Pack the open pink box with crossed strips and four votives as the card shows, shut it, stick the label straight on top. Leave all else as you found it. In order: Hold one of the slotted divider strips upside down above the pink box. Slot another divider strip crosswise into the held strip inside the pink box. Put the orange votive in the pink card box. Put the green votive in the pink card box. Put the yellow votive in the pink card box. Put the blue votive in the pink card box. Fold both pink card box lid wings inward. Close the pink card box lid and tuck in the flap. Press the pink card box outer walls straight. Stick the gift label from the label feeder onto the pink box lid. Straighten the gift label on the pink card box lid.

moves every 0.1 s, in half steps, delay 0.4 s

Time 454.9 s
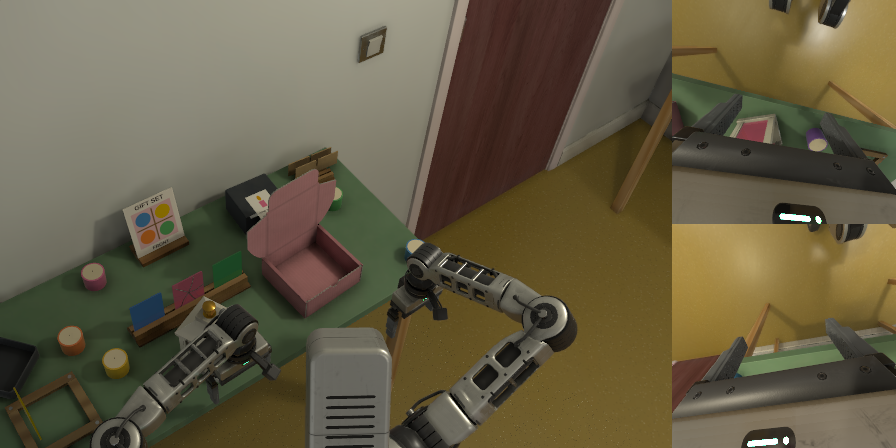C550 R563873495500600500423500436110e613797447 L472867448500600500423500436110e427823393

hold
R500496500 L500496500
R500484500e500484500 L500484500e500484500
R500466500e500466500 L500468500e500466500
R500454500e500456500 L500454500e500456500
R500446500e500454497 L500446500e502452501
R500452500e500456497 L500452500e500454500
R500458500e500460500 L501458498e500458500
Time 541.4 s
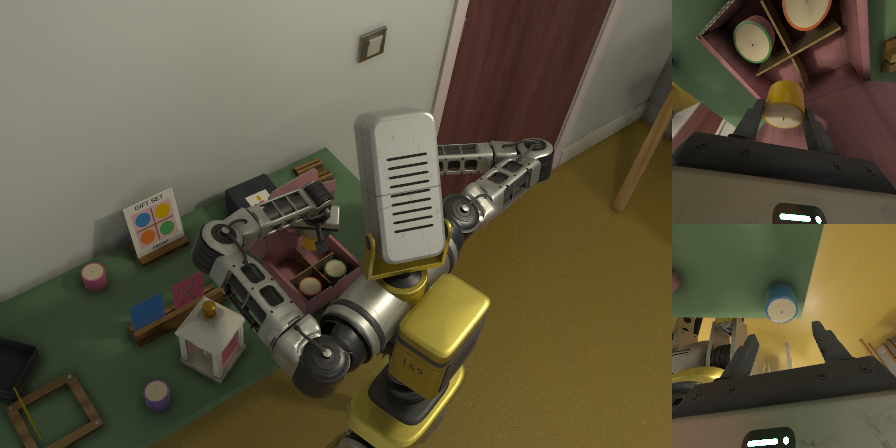C550 R573876560528594480558500581075e630816570 L508870554501594533400500504053e462800484

hold
R500512500 L498516499500502500500
R500526500 L498534499500504500500
R503540500 L498554499500504500500
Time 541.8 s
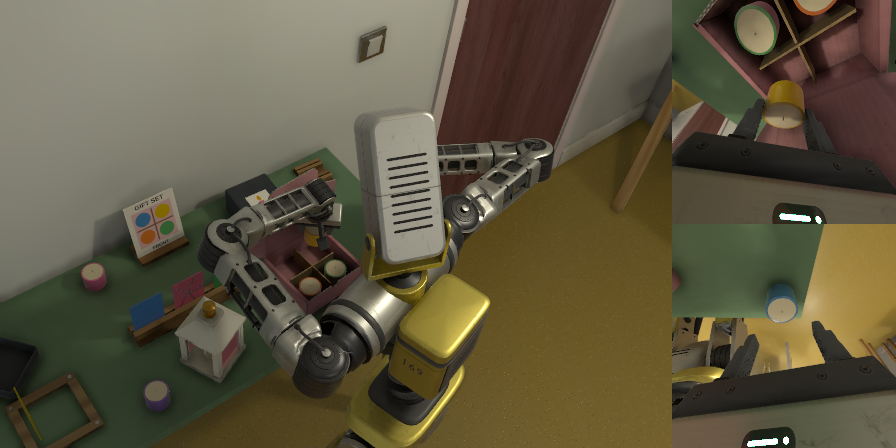C550 R573876560528594480558500581075e630816570 L509871556502594534400500505053e463800484

R503548500 L500566500
R501546498 L501562498
R500540500 L500550500
R500534500 L500534500
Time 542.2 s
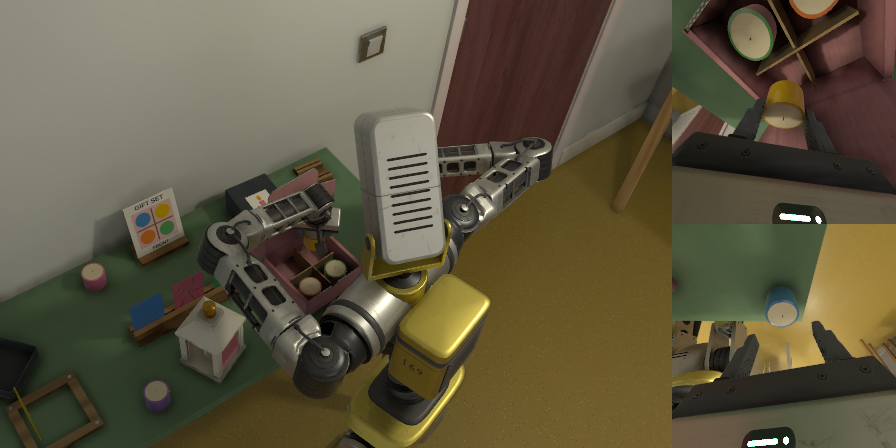C550 R573881560528594480558500581075e629815570 L508878556502594534400500507053e463804485

R500526500500500500473 L500522500500500500510
R500514500 L500508500500500500506
L501502498
hold
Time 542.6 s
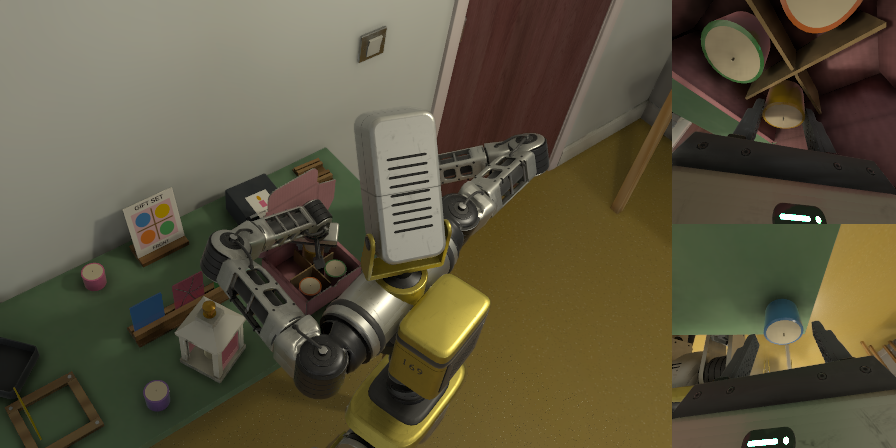C550 R573890560528594480558500581075e626814573 L509890556503594534400500507053e464811486

R500498500 L500498500
R500484500 L500484500
R498466499500498500500 L500466500
R493442499500492500500 L498442499
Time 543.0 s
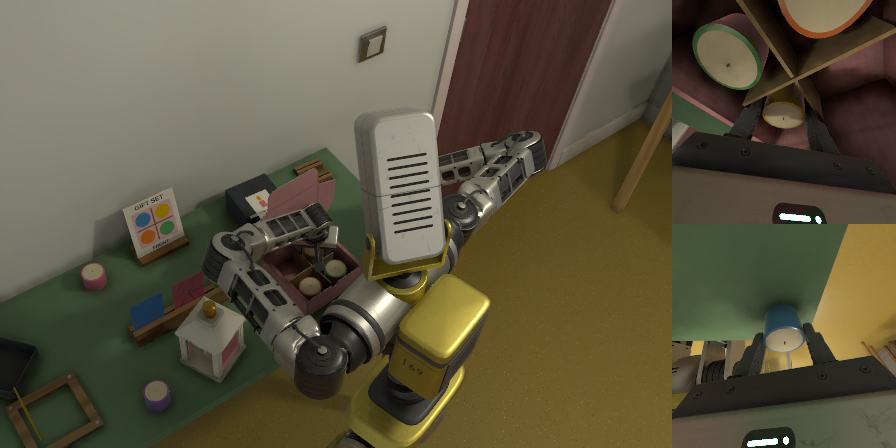C550 R574892560528594480558500581053e625814574 L509891556502594534400500507059e464812486

R486428498500482500500 L495424496500496500496
R470442498498464499500 L481418479500482500500e483438477
R456466496500446497500 L467420459497468500494
R447478497500438497500 L452426448497456500500
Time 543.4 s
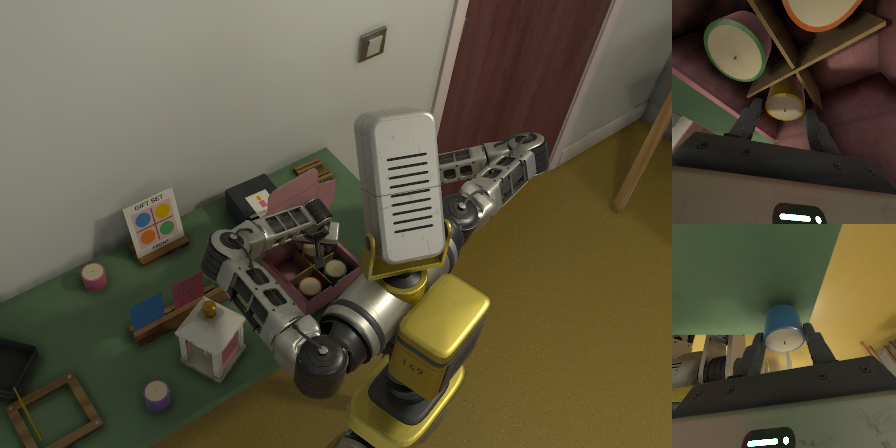C550 R573885560528594481556500583053e627814572 L509884556503594534400500507059e463808485

R446482496498438499500 L443430443497450500495
R447482494498438499500 L437434441496446499500
R449482495500438500500 L432440441494444498495
R447482497500438500500 L426446442494442498500
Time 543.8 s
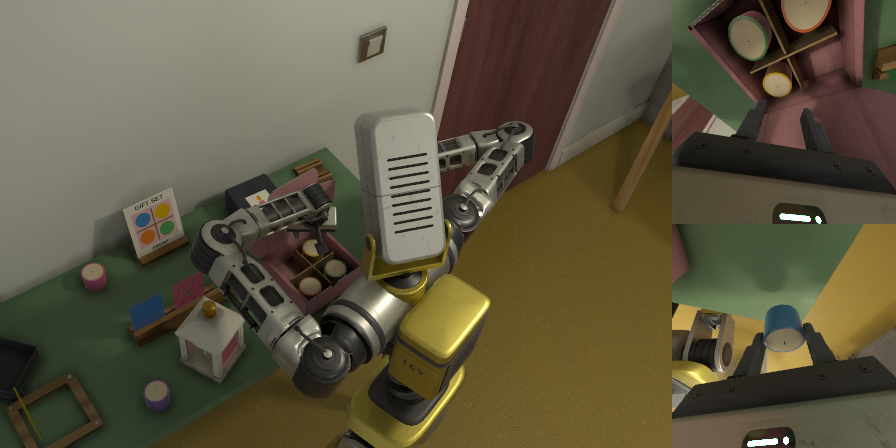C550 R564875559534594492523500597053e614811582 L502866548495594533401500485049e458794479

R447482497500440500500 L426448439495442496495
R447482494500440500500 L429452439495440496500
R447482494500438500500 L431458439494440495497
R449484495500438500500 L436462440494440495500e487474444
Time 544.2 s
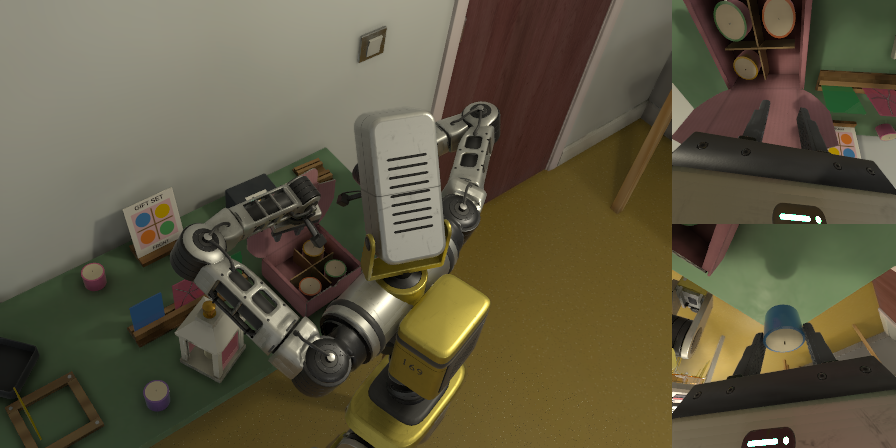C550 R553872558535593509476500597053e595806589 L487853536484595526416500446039e452785466

R448486493500438500500 L439464439495440493500e490476444
R450488491500438500500 L444466439495440493500
R450490491500438500500 L447468439497440492500
R450490491500438500500e461484496 L451470440498440493500
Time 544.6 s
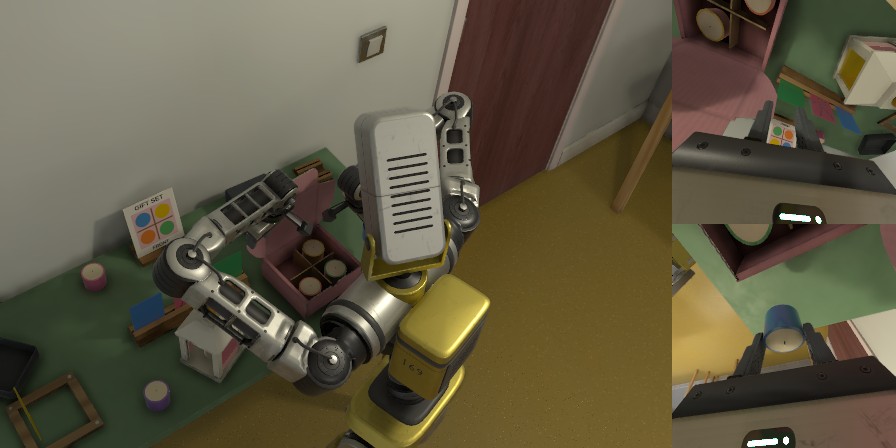C550 R541868557527593523435500576053e580803591 L472843522479597514448501415031e448779453

R451492490500438500500e467486495 L454472440498440493500
R452494488500440500500e473486495 L458474438499440492500
R452496488499438502500 L463474439501440493500
R452496488500438500500 L463476439502442491500
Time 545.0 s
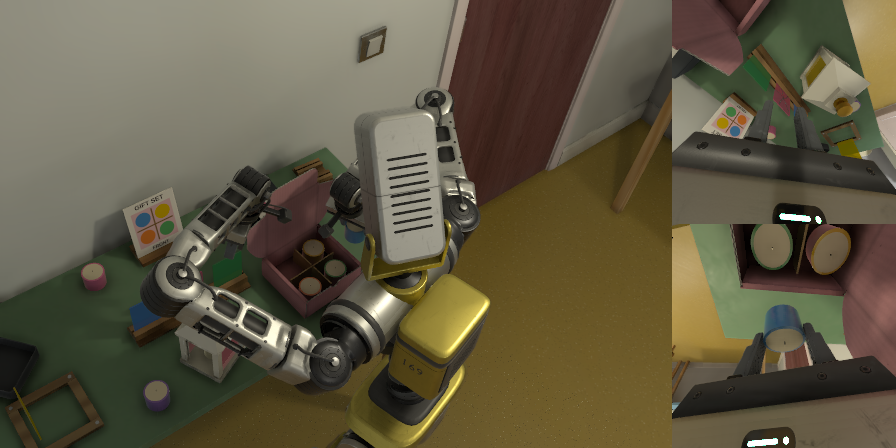C550 R530866555514593533407500537053e570800590 L461836509481598502491501400031e446776440

R455496485500438500500 L464476440504442493500
R455500485500438500500 L466476439504440493500e505498439
R455502485500438500500 L467476440504440493500
R458504485498438499500 L466476442505440494500
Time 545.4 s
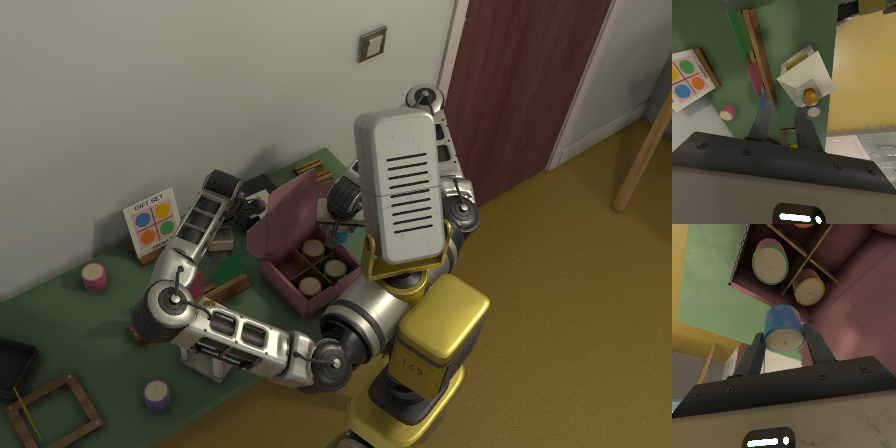C550 R520865553497593536400500491053e565798589 L452830495488599496536500407031e445776427

R456504484498438499500 L463476442505440494500
R457504482500438500500e500498500 L462474443505442497500
R460508482500438500500e500498500 L463474448505446497500
R460510482500438500500e502500501 L471480460505460497500
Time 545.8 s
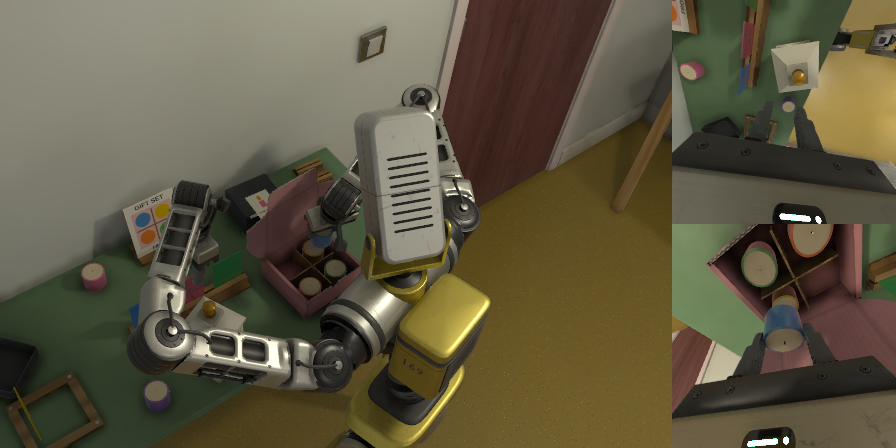C550 R510866550482594530415500447053e563798589 L444825482496600496574500432031e446777413

R460510482500438500500 L481488476503476500500
R462510483500438500500 L491496489500488500500
R466512484498442499500 L497498497
R475510486500458500500
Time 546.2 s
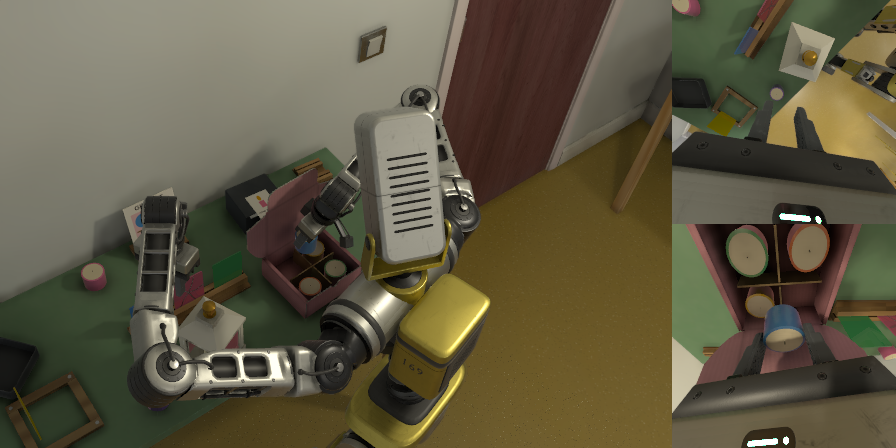C550 R501868546470594518449500414053e563799589 L437820471500600500594500465031e448780402

R484506491500472500500
R493502496500486500500
hold
hold
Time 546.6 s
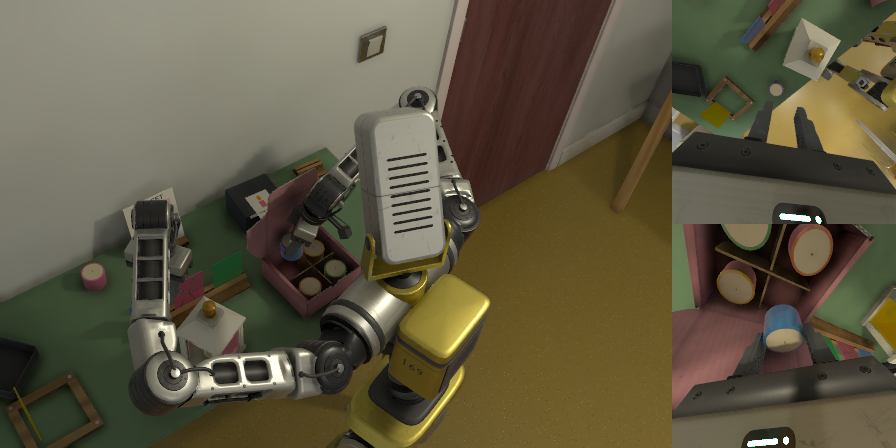C550 R493871542466594504487500401053e562800588 L436819470500600500596500471031e448780401

R503514497500498500500
R504534498500494500500
R503556500
R502566501
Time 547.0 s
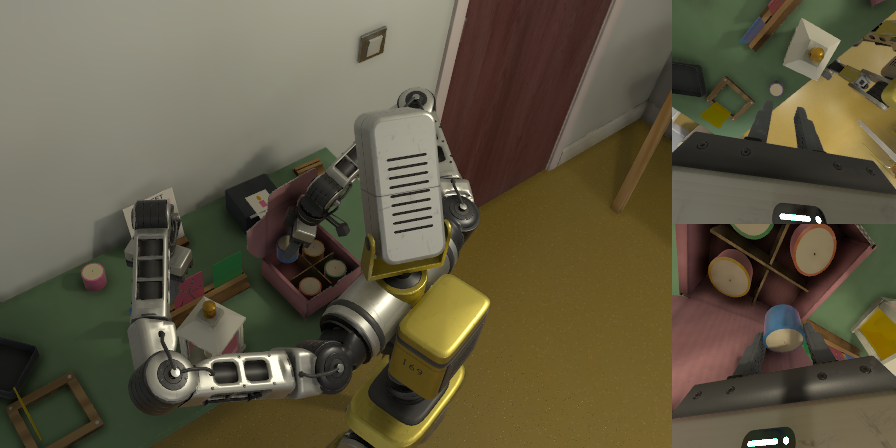C550 R492871542466594502493500400053e562800589 L436819470500600500596500470031e448780401

R501562498
R501550498e489526498
R500534500e489512498
R500522500500500500510e494510498
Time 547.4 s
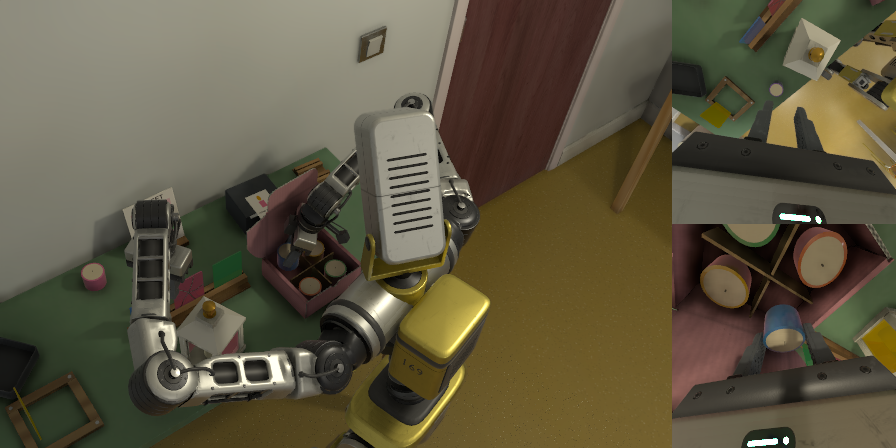C550 R493882542466594501496500400053e560807589 L436819470500600500595500470031e448780401

R500510500500500500506e496504499
hold
hold
R500496500
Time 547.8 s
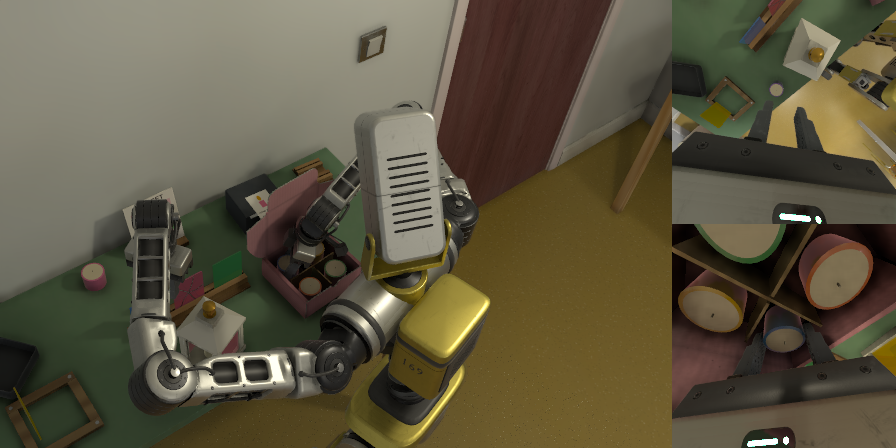C550 R493891541466594501496500400059e558811588 L436819470500600500595500470031e448780401

R500484500
R500468500
R502444501
R504424501501504498495
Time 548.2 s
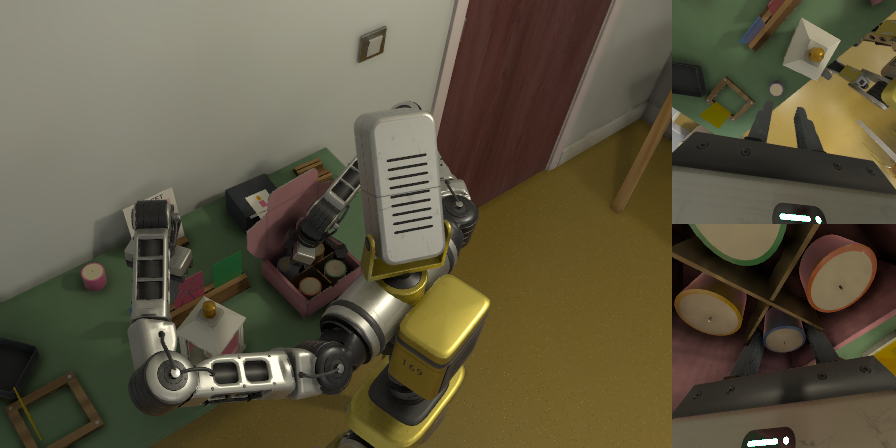C550 R493891541466594501496500400059e558811588 L436819470500600500595500470031e448780401

R515418505500522497500
R528420511500542494494
R537424516498552493500
R539426515497558492494
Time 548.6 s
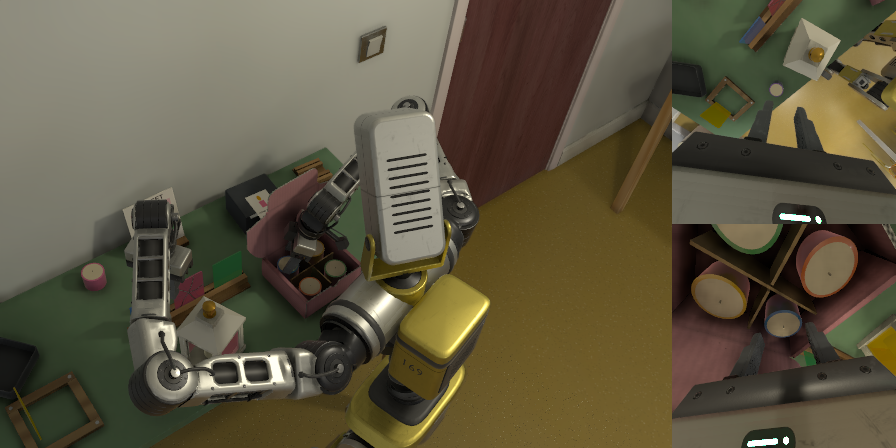C550 R493879542466594502494500400054e560804589 L436819470500600500595500470031e448780401

R541426517497560492500
R540424518495560490494e522454493
R537426518494560492500e525456492
R536428520494560492496e526464494
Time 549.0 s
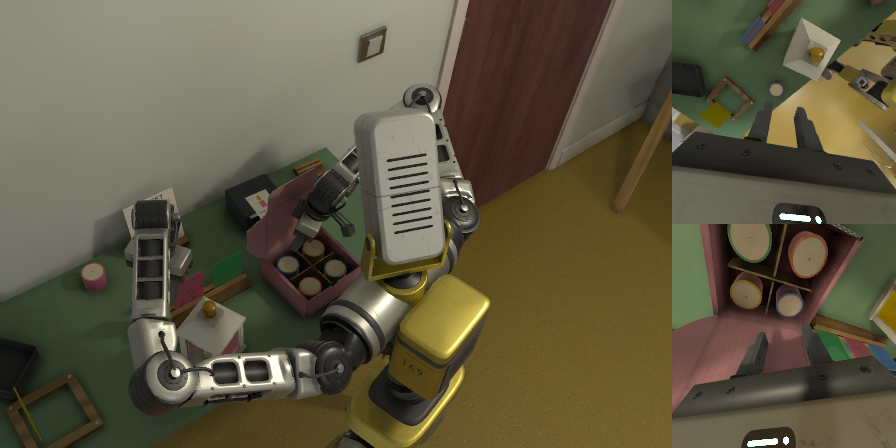C550 R500862544473596512459499409042e565796588 L436819470500600500595500470031e448780401

R533432523492558493500e531468492
R530434523491558495500e531474492
R527440523491560495500
R525444526491560495500
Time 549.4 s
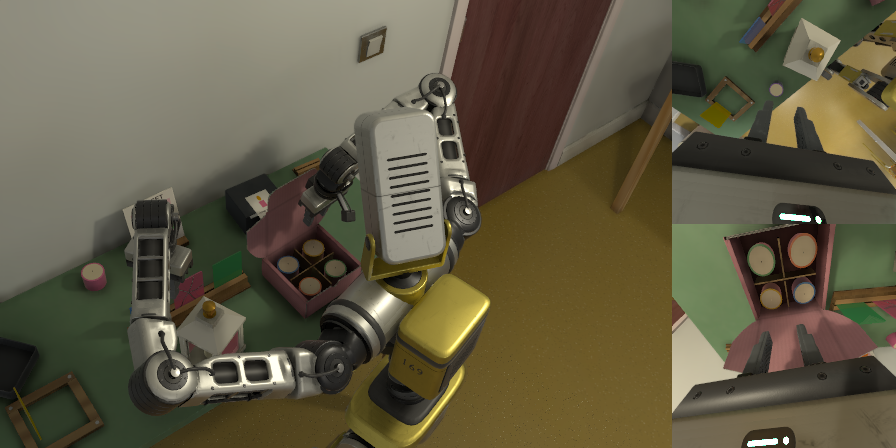C550 R509846548486597517423500436032e571787587 L436819470500600500595500470031e448780401

R519450530491560498500
R516456530491560498500
R514462533493558499500
R510468535493558499500e522490495
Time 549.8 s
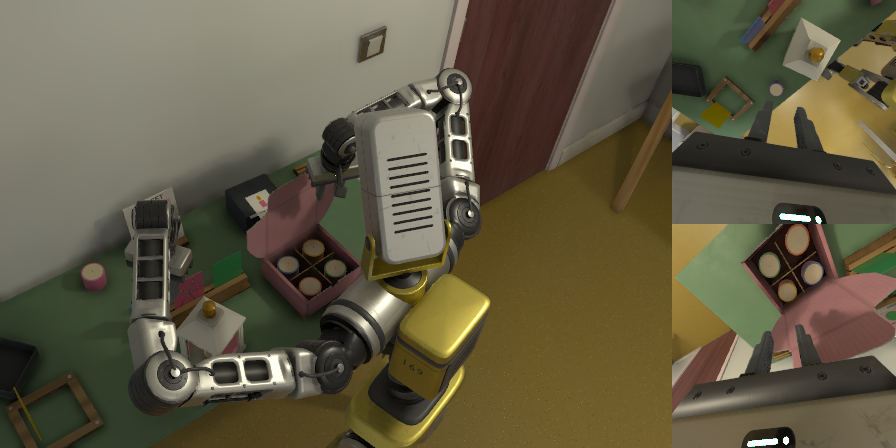C550 R515832554496599514403500476032e577782586 L436819470500600500595500470031e448780401

R507474538493560502500
R504478538495560503500
R502484541495558503500
R498488543495558503500
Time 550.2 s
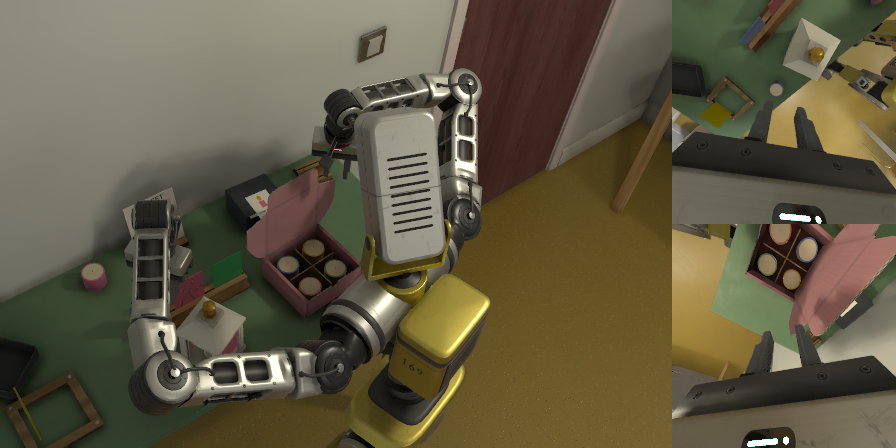C550 R518823561502600508402500521032e582781585 L436819470500600500595500470031e448780401

R493492544495558503500
R492496543497554503500
R495500533497540503500
R497500521500526503500e507496498
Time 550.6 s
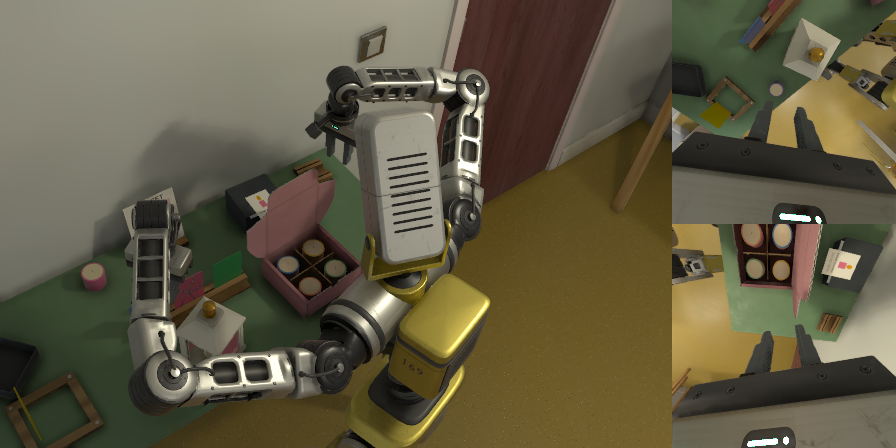C550 R519820570502600502421500562032e586782585 L436819470500600500595500470031e448780401

R498500511502512501500
hold
R498502499500500500500
hold
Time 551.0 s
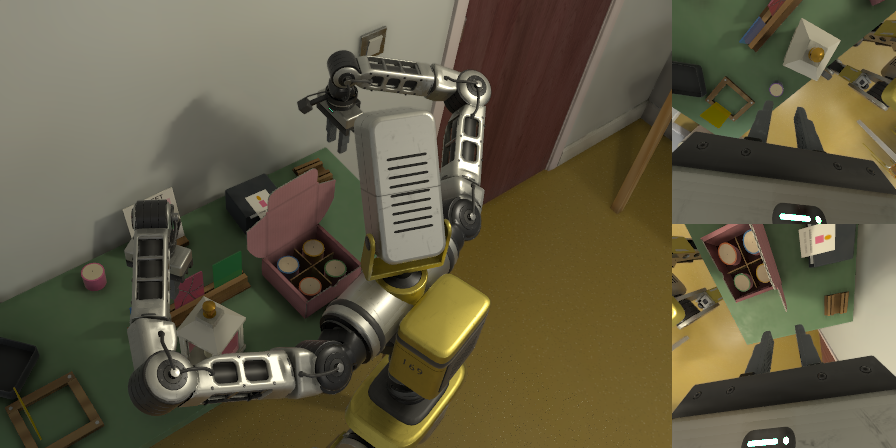C550 R518819577500600500445500583032e587782585 L436819470500600500595500470031e448780401

hold
B499500499
B493500490
B481500473
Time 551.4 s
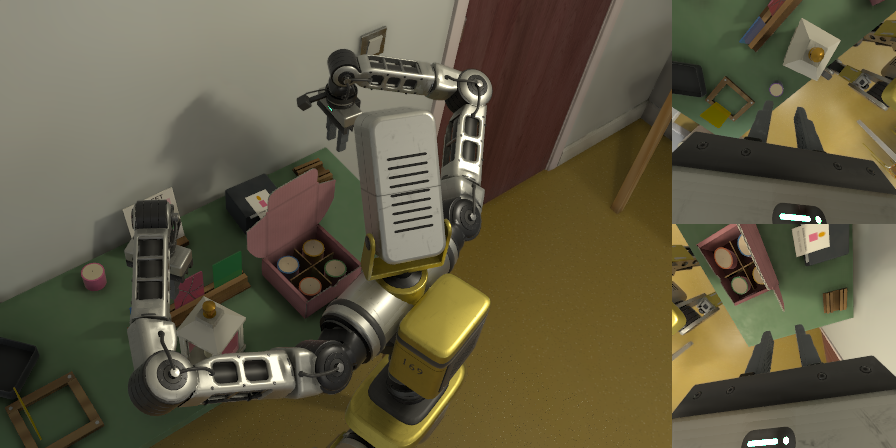C550 R517819577500600500446500584032e587782585 L436819470500600500595500470031e448780401

R506498500 B469501455
L506496500 B461502444
B458503440
R500500500 B460502443
B467501452
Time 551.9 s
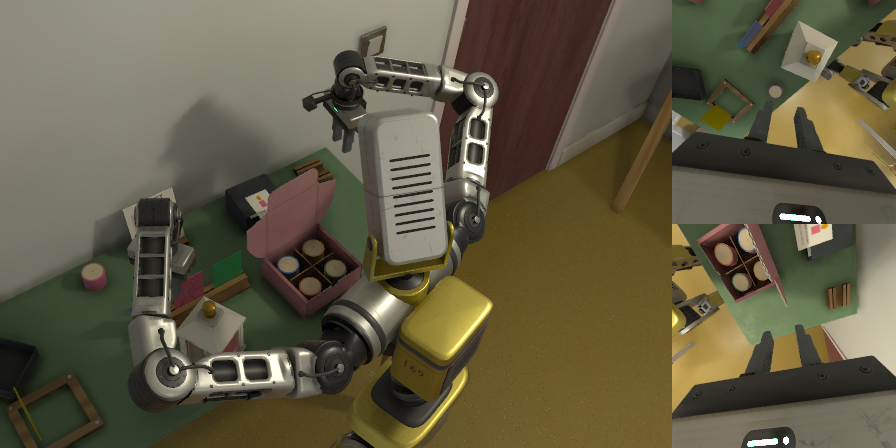C550 R527819576500600500450500587032e601782577 L440820473500600500594500465031e449780404

B478501468
R496500502 B491501487
R492500501 L494504500
hold
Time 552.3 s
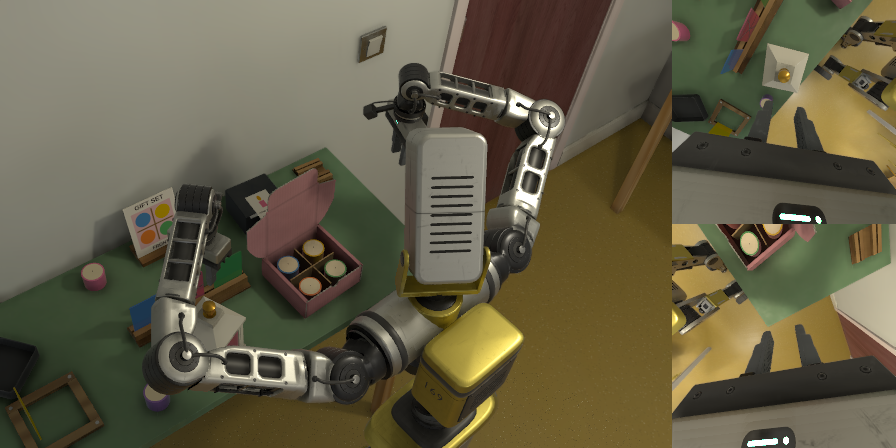C550 R561819567500600500466500594032e633782556 L457819481500600500586500449031e453780412

hold
R503500500
L501498498
hold
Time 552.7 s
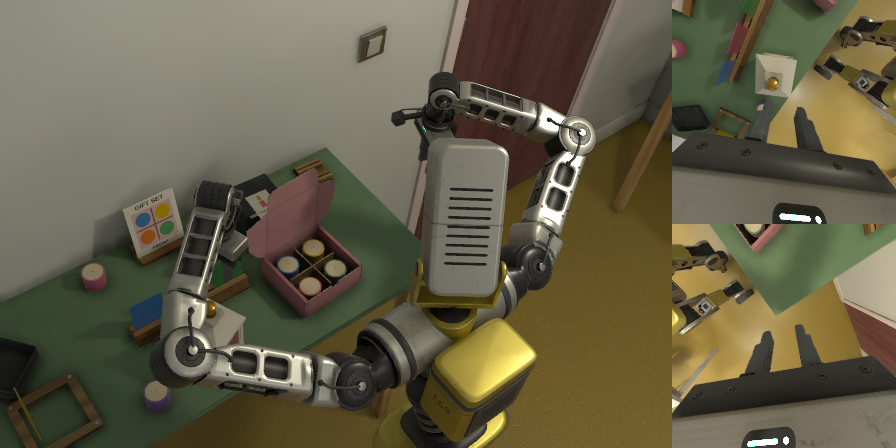C550 R567819564500600500470500595032e636782553 L460819482500600500584500446031e454780412

L500500500
hold
hold
R483506504500496500500 L502506513500502500500
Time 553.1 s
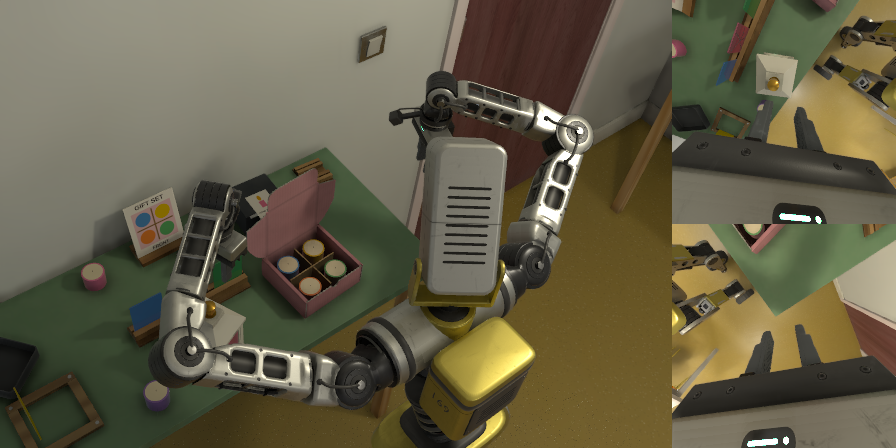C550 R567819564500600500470500595032e636782553 L460819482500600500584500446031e454780412

R464514508500492500497 L507512529500504500497
R438526518500486497500 L510520553499508502500
R415536522500478497500 L513528574499512502500
R403540527501476498500 L515534587498514499500
R400540528500476500500 L515536590498514499500
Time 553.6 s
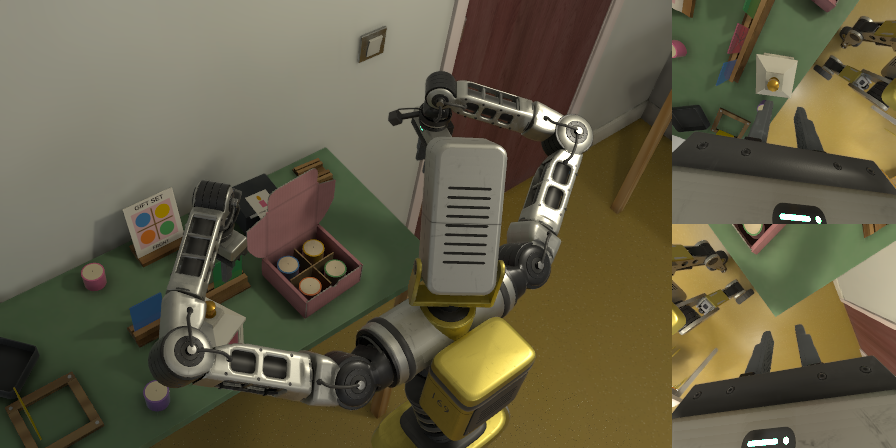C550 R565820565500600500468500595031e633781554 L461820484500600500584500445031e454779415

R398540526500476500500 L517536591500514500500
R398542526501474498500e397510501 L517536591502514501500e521502589
R403546525501476498500 L518536589499514502500
R411546521503478500500 L518536589499514502500
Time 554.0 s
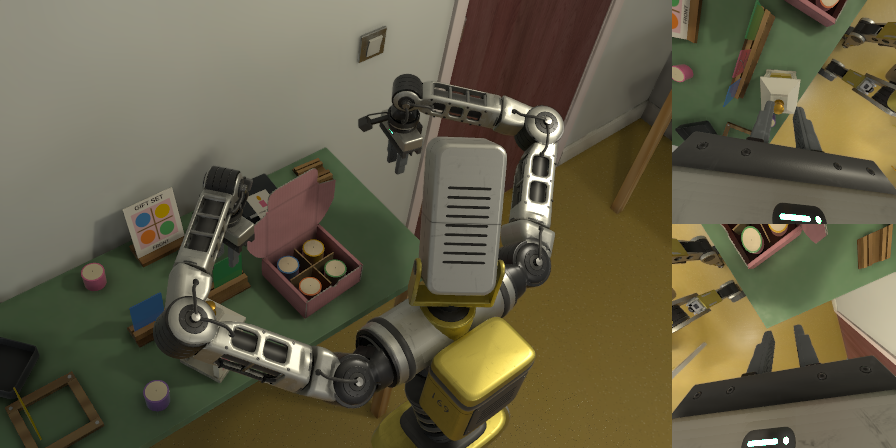C550 R546828570502600500454501589029e613781558 L463826500500600498579499438028e455778432

R433540516502482501500 L519538585500514500500
R458528509502488501500 L517538575502512501500
R480514504 L514532554500510503500
L510520535
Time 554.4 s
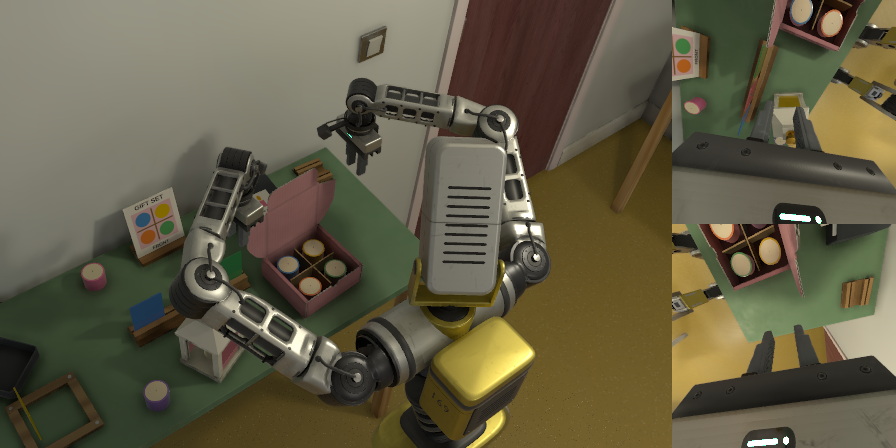C550 R525837575504600500439502579029e591786557 L467834520499600497572498430028e460780452

L504510517500502500500
hold
hold
hold
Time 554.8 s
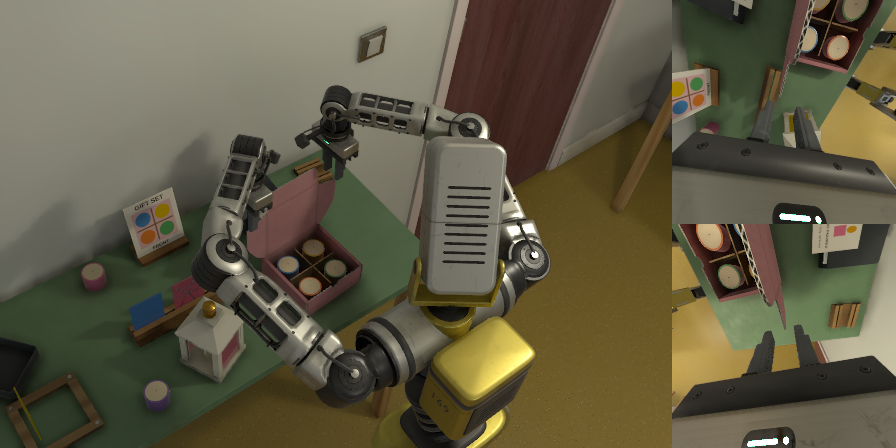C550 R517842577504600501433501574029e585788556 L471842534498600496565499424028e466785465

hold
R501510498 L498510499
R501522498498502499496 L498522499500500500496
R500536500 L498534499
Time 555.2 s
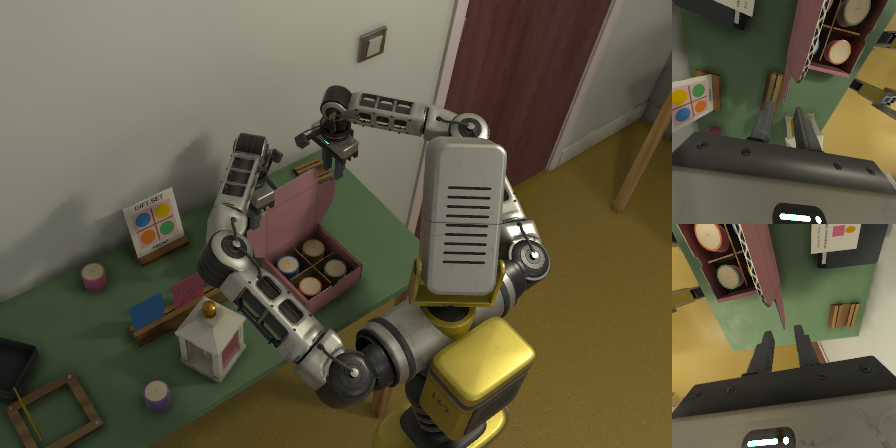C550 R517842577503600502433501574029e585788556 L471842536498600496565498424028e466785466

R500540500 L499540502
R501536498500500500497 L500538500
R500528500500500500496 L501528498500500500496
R500516500500500500496 L500516500
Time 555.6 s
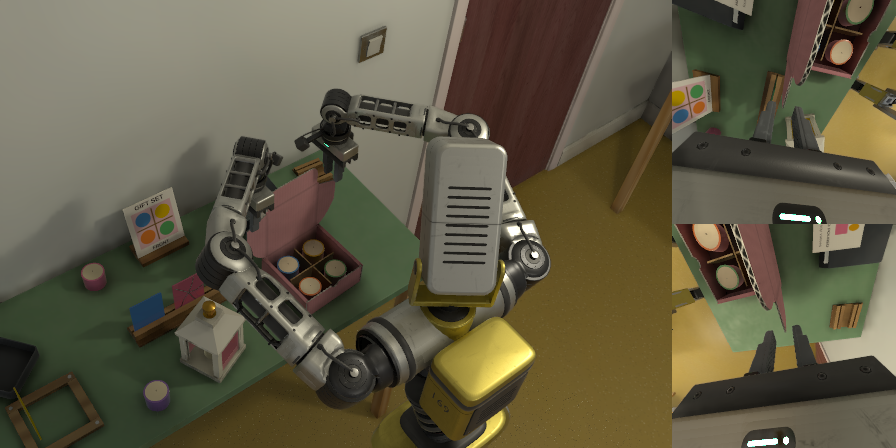C550 R517847577504600501434502575025e585790557 L471846535498600497565499424024e465787466

R500504500 L500504500500500500496
R500500500502500501496
L500498500500500500496
R500498500500500500497
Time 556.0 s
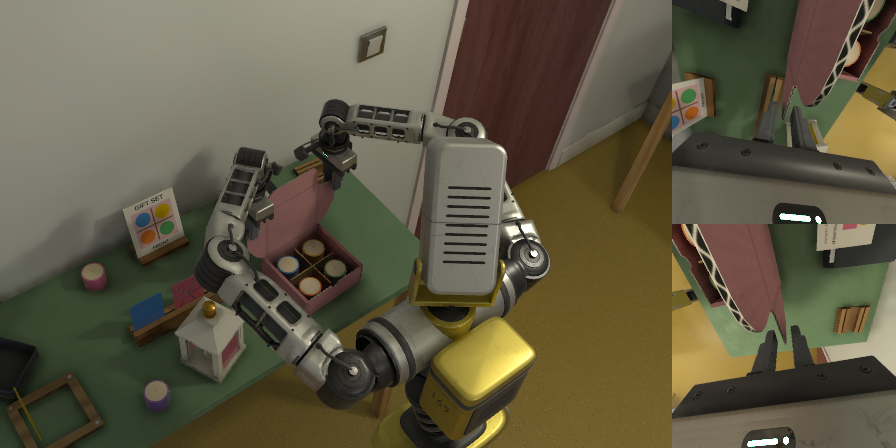C550 R517853577504600501434502575018e585793558 L471853535498600496565498424020e464790466

L500500500500500500497
R500500500500500500497
L500500500500500500497
R500500500500500500497
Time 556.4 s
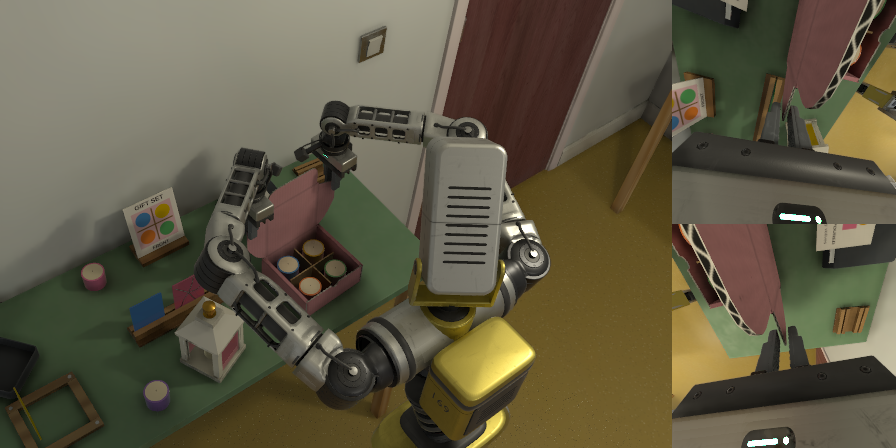C550 R517853577504600502434501575011e585793558 L471853535498600496565498424012e464790466

L500500500500500500497
hold
R501500498500502500500 L501500498500498500500
R503500497500510500500 L503500497500490500506
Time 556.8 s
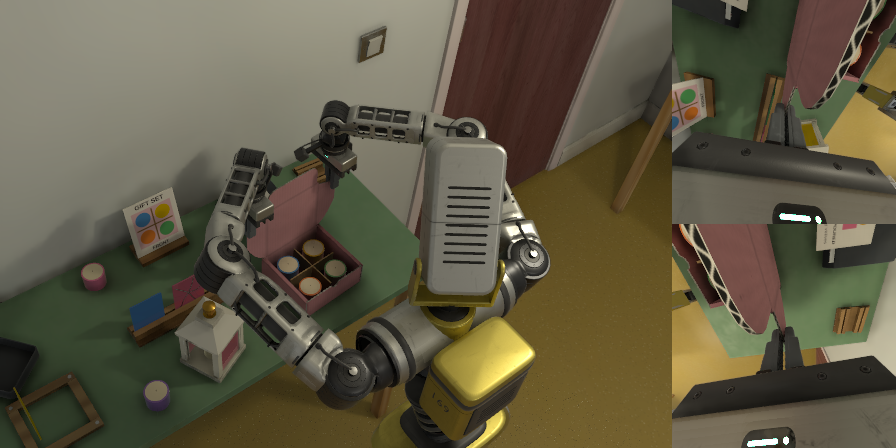C550 R517853577504600502434501575002e585793558 L471853535498600496565498424002e464790466

R504500493500522500506 L507500495500478500500
R509500487500538500500 L513500490500462500500
R510500479500552500500 L519500487502448501500e501482490
R511500475502560501500e516484500 L525500487502440501500e502478491
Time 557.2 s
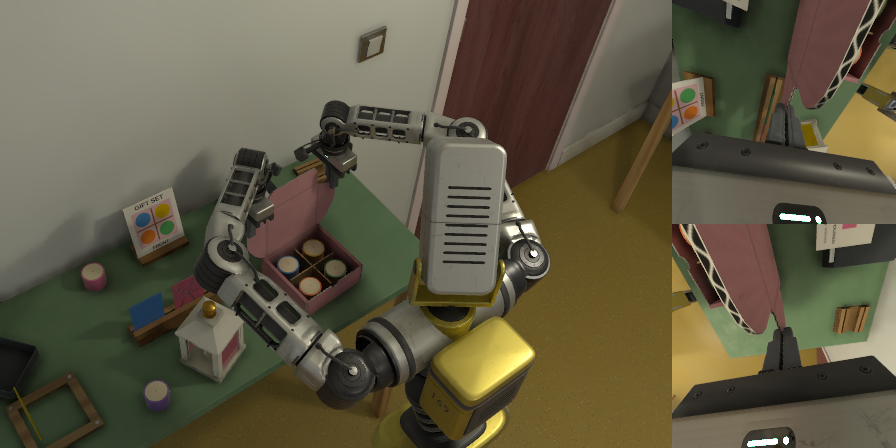C550 R518853576504600502436501577002e585793558 L471853535498600497568499426002e464790466

R508500472502562501500e514482499 L526500488502436501500
R506500471500564503500e513486500 L529500491503434500500
R505502470502564504500e511486499 L531500492504434501500
R500502469502562504500 L531502495504436501500
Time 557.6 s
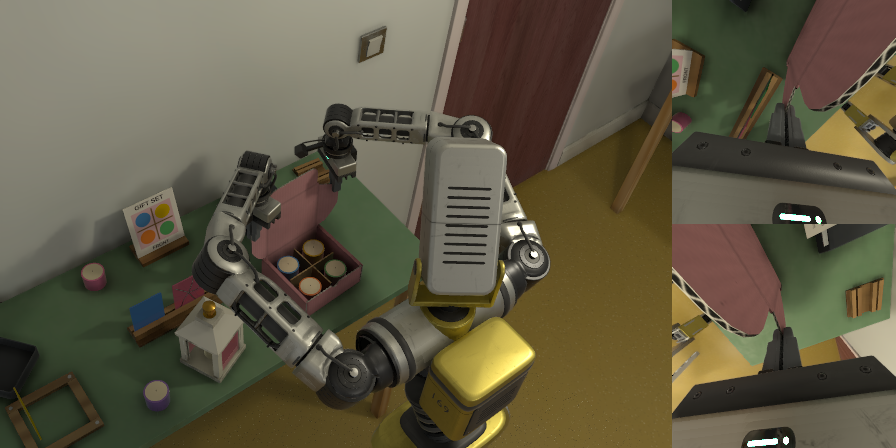C550 R520853573504600501467500594002e588791558 L475853532498600497589500454002e464787464

R499502470503562505500 L531502498506436502500
R496504470502564507500 L531502500507436501500
R495504469502564507500 L530504502509436502500
R491504471502562510500 L529504506509436502500
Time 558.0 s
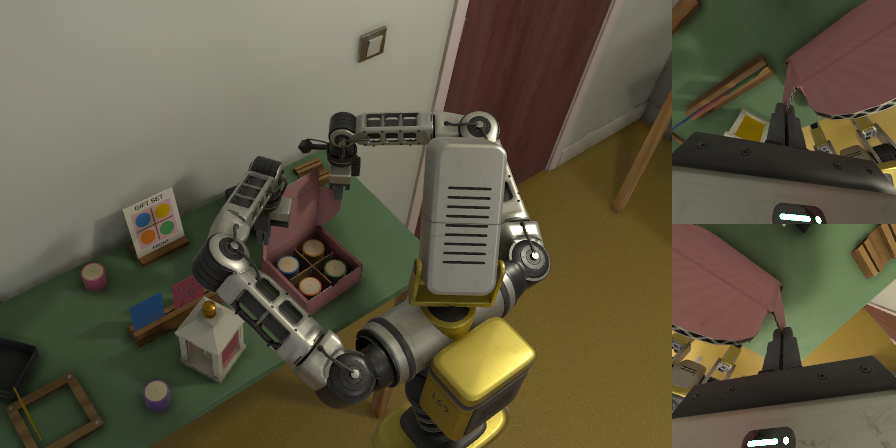C550 R521853566502600502514498599002e591787558 L481853530498600499600502501002e465783463

R491506471504560511500 L529504506511438502500
R496512470510554519500 L530510502519444506500e520466498
R505518467518544526500 L532518493528454513500e525456495
R517530467530526533500 L531528482534472524500
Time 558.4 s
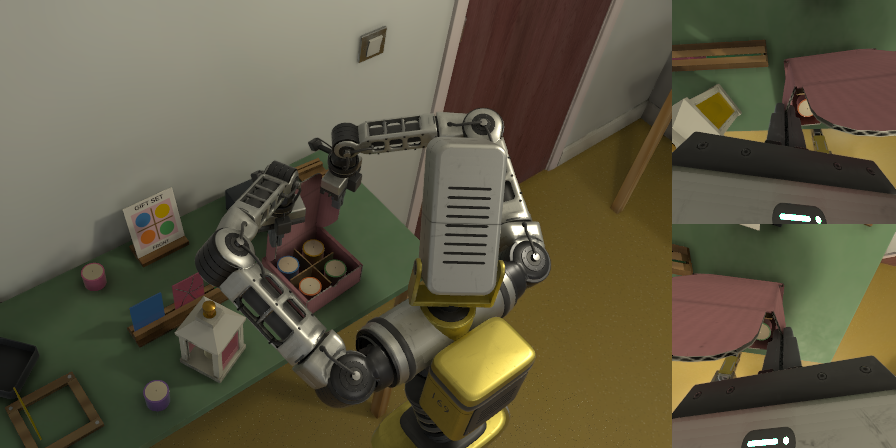C550 R520854560497600504558498582002e592785558 L487854531496600503588502548002e467779463

R526540467537510537500e525468490 L529536472539490534500
R529544469540502537500e505478491 L527542468540498537500
R525546474538500533500e487510502 L523544470537498534500e559490545
R517542480531500529500e480542514 L517540477532498530500e530530552
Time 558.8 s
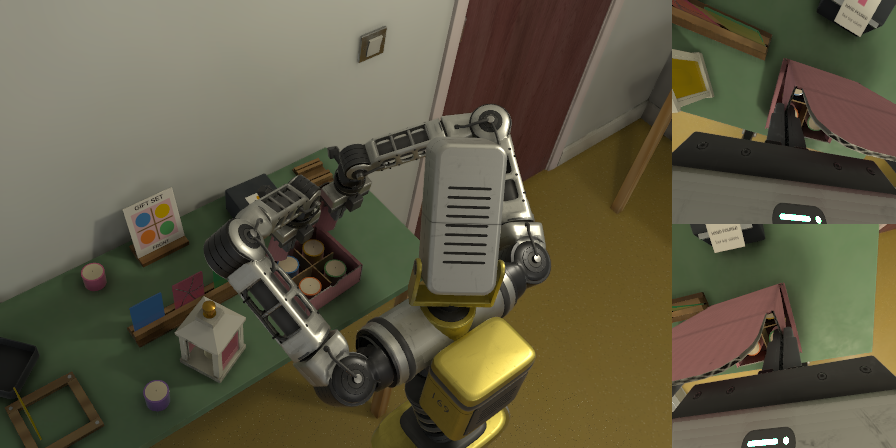C550 R521858553482596521580502560002e597780557 L494858529482596520568497573002e473771463

R512532486523502522500e485558521 L513530485524500521500e503550545
R508520491512502513500e494550519 L509518492516498511500e494542529
R504508495505502507500
L503500500503500500500
